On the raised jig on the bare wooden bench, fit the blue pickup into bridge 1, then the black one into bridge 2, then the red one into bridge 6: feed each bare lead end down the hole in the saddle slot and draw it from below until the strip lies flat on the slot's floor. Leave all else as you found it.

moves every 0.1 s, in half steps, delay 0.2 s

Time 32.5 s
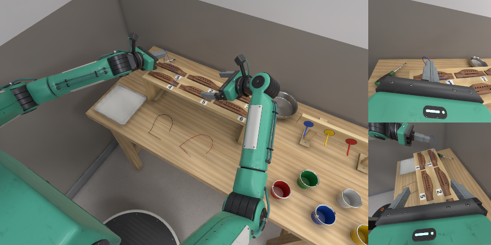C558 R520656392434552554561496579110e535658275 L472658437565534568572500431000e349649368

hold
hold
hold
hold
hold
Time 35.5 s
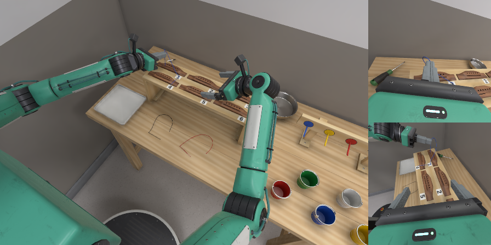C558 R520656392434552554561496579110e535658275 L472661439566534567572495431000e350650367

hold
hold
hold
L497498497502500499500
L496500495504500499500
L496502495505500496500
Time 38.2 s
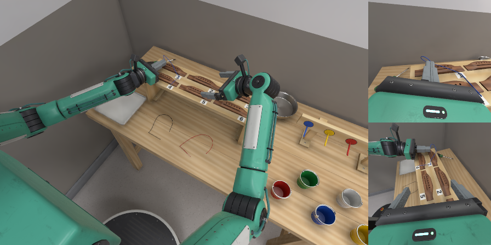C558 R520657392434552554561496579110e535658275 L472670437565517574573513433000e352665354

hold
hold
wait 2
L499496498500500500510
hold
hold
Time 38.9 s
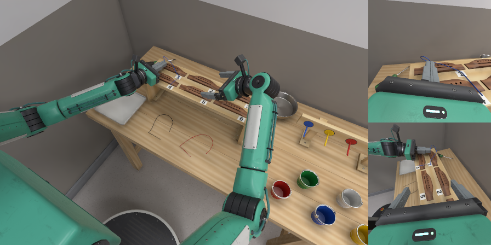C558 R520656392434552554561496579110e535658275 L472671437565518574573514433000e353665354

hold
hold
L496498493
L490496488
L484490482501500502500
L480484474504500505500
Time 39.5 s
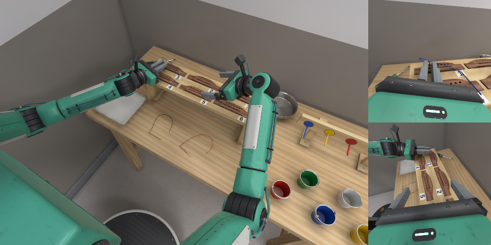C558 R520657392434552554561497579110e535658275 L471671436565518574573514433010e351665354

L477482463512500513500
L475484455522498525500
L478488452532498541500
L479492450542498552500e480482512
L483496449546496560500e488482516
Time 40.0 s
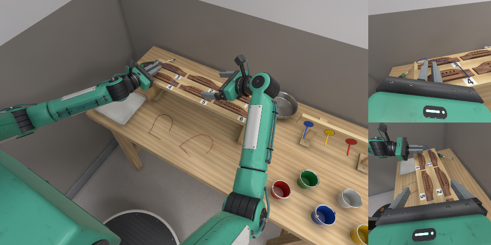C558 R519656392434552554561496579110e535658275 L464667426560518578568539438010e343663353

L483500449548494565500e498486515
L485502448547496570500
L488506451545496570500
L492514459543494571500
L501526466541494571508e529498515
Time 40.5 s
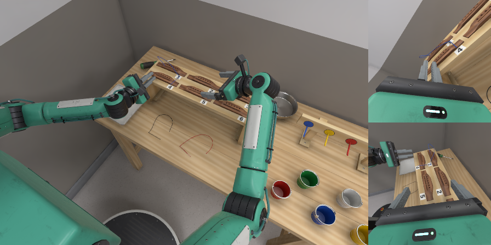C558 R520656392434552554561496579110e535658275 L460668412547515587526592471010e341659356

L507540475537496573500
L512546484535496573500
L514552490534496576500
L517554493532494574500
L515554500530494575500e555504511
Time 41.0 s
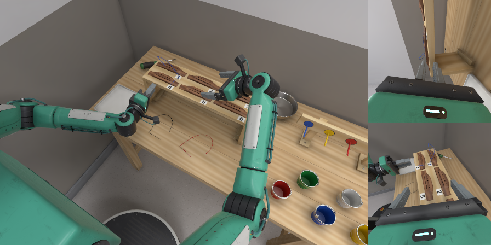C558 R520657392434552554561496579110e535658275 L462679406534509594458590507018e351660359

L513554509530494577500e556500513
L511552518526492576500e557500509
L512552520523490574500e558502506
L510544520519492567500e554500506
L507536517516492556500
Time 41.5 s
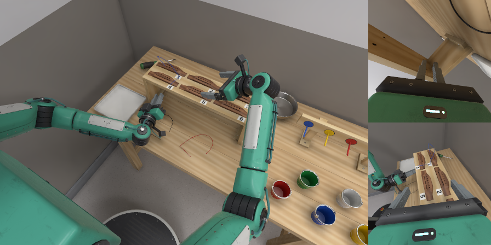C558 R520656392434552554561496579110e535658275 L465693409523504597411542520018e363661361

L503524512512494540500
L502516506505498526500
L501506502501500512500
hold
hold
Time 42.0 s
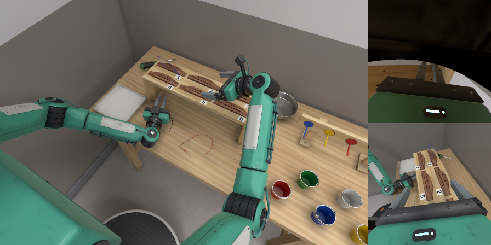C558 R520656392434552554561496579110e535658275 L467701413517500598402500517018e373661361

L493490491
L485480485496502501500
L476464474492506502500
L465448466490508503500
L463436465489510505500
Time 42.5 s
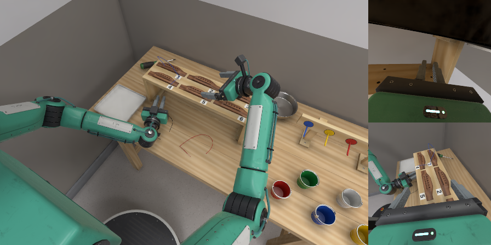C558 R520657392434552554561497579110e535658275 L465698411519502598402500519018e371660362

L465426471485514506500e434454529
L476416488481518507500e438440537
L487412506480520510500e444432537
L501418525476522511500
L510428543474524512504
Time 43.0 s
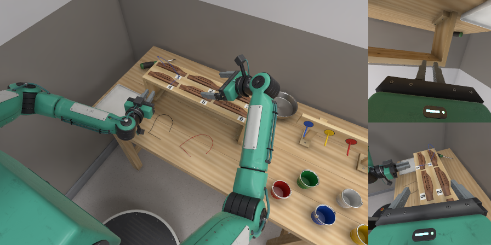C558 R520656392434552554561496579110e535658275 L457676405533521592406497534018e350646371

L518448557474526512500
L525470566474526510500
L528488569476524509500
L525500566479520508500
L519504546487514506500
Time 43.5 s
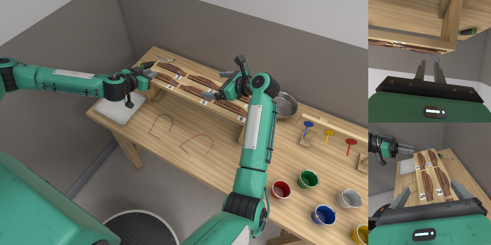C558 R519656392434552554561496579110e535658275 L462665421549546574417498555022e344627379

L512502528492510502500
L505498511496506501500
hold
hold
hold
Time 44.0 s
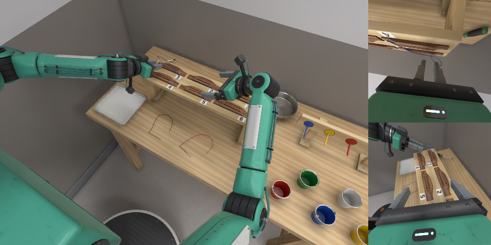C558 R519656392434552554561496579110e535658275 L465666429553553566422500562022e345622381

L500498500495496497492
L499498502490492493500
L497496505482486487500
L496496507476478480500
L496496509468472474500
L495496512460468470500
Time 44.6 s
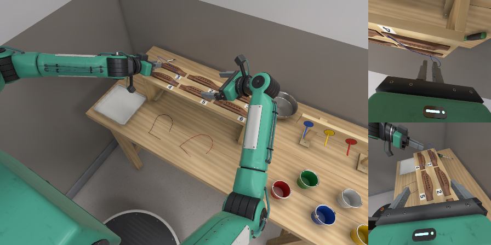C558 R520656392434552554561496579110e535658275 L465665430552556565417513555014e345623381

L496492514460468468500
L496494514460468468500
L498496513463470471500
L499498513468474474500
L503502512476480480500
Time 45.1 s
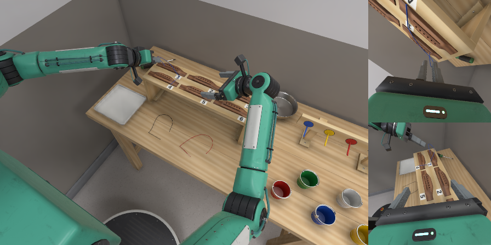C558 R519656392434552554561496579110e535658275 L464665434551564558416552516014e346627380

L507506510484486488500
L509508510492494494500
L509510508498498499500
L505506505
L504502501
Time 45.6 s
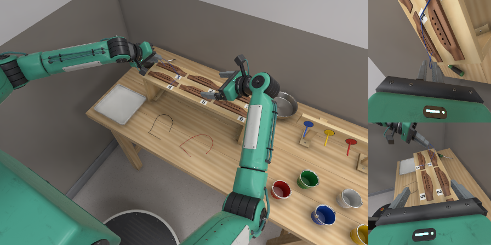C558 R520656392434552554561496579110e535658275 L465667438552567553423564494014e349629380

L502500499
hold
hold
hold
hold
L499496498500500500497
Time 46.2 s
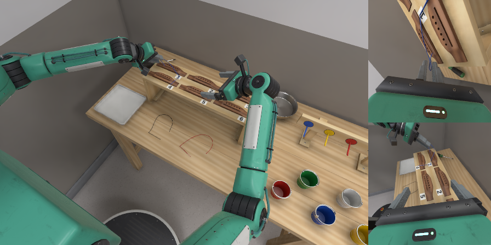C558 R519656392434552554561496579110e535658275 L466668439552567553423564494014e350629380

L499496498500500500496
hold
L499498498500500500497
hold
L499498496502500499497
hold
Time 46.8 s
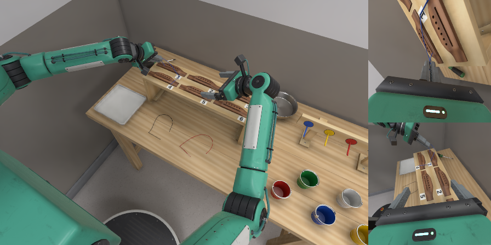C558 R520656392434552554561496579110e535658275 L466668439552567553423564494004e350629380

L501498498500500500500
hold
L501498498502500501500
L501498496503502503500
L503500495506504507500
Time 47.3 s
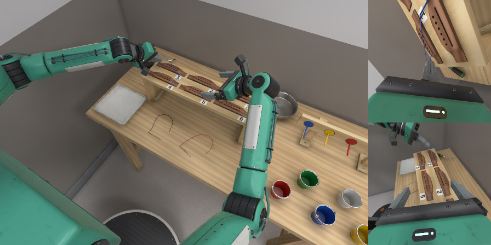C558 R520656392434552554561496579110e535658275 L466668439552567554423564495000e350629380

L505500495511506509500
L507502494516508514500
L509502493519508517500
L509504493521510521500
L509502493523512523500
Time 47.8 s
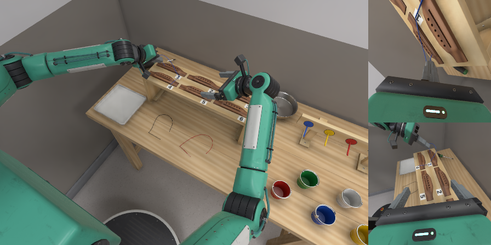C558 R519656392434552554561496579110e535658275 L468669438548566558417556505000e352629381

L509502493526512524500
L507504494526512526500
L507504494527512523500
L505504495526512524500
L505504496523510521500
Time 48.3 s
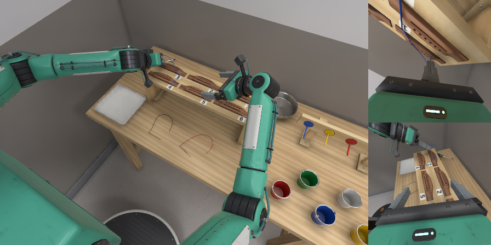C558 R520656392434552554561496579110e535658275 L470670437541561568409532526000e357628382

L503502497519508517500
L501502498514506513500
L501500498509504508500
L499500498503502503500
hold
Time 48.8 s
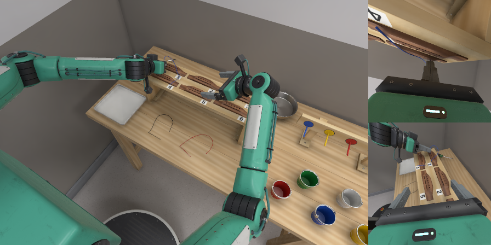C558 R520656392434552554561496579110e535658275 L471671437537555575408512537000e359628382

L499498498
hold
hold
hold
hold
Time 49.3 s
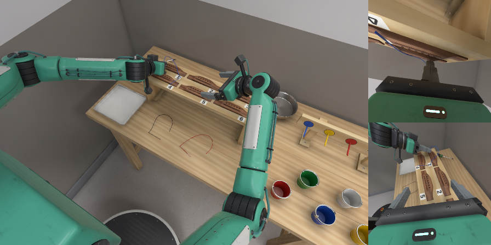C558 R520656392434552554561496579110e535658275 L471671437537554575408510538000e359628382

hold
hold
hold
L499498496500500500513
hold
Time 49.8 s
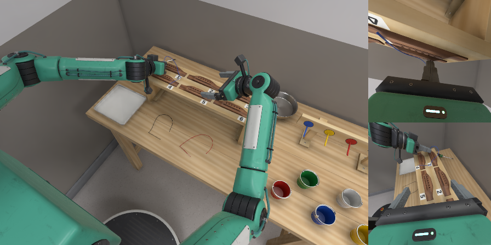C558 R520656392434552554561496579110e535658275 L471671437537554575408511538000e359628382

hold
hold
hold
hold
L498496494
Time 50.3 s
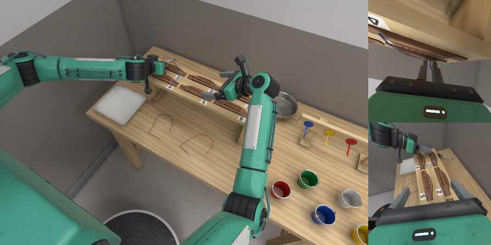C558 R520656392434552554561496579110e535658275 L471671437537554575408511538013e359628382

L495496489e499494502
L493494483
L490488478
L485484471
L485482469
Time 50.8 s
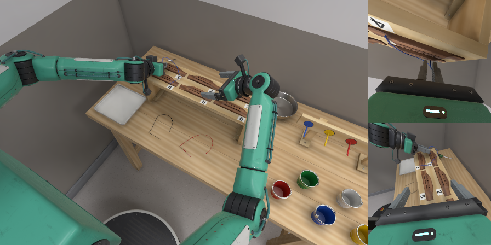C558 R520657392434552554561497579110e535658275 L470670434537554575408511538013e357627382

L485480471
L489482476
L493488483
L497492490
L498496494
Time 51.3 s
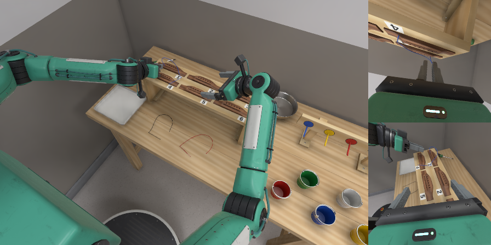C558 R520656392434552554561496579110e535658275 L466666427537554575408511538013e353626382

hold
hold
hold
L497500490502500499500
L494502479504498499500
L487506462508494500500
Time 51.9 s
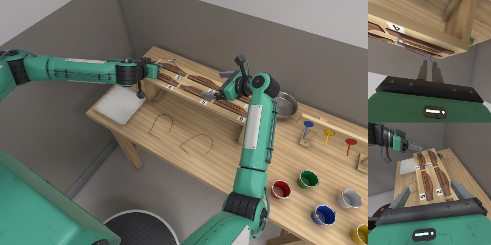C558 R520656392434552554561496579110e535658275 L466666426537554576408511538013e353626382

L481510447512492499500
L480516437516490498500
L483522434520488498505
L492536442524486497500
L498548457528486496500
